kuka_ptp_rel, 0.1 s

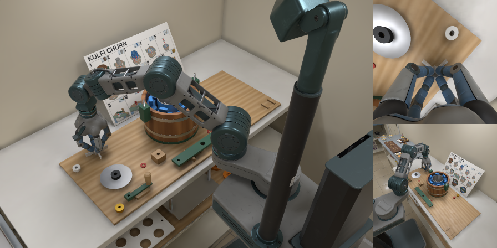R joints -27 -11 45 71 0 63 45, 586 379 56, 0 0 -100, 99 -11 0, 13, tips 0 -15 157, 16 0 157, 0 16 157, -16 0 156. Torso joints 583. Base. Camera -372 686 1039, 59 -44 -68, -60 -80 0

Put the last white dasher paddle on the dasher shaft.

PTP_REL {A1 0.24, A2 0.02, A3 -1.96, A4 -0.16, A5 -0.01, A6 2.09, A7 -0.75}
GRIP(0.0)
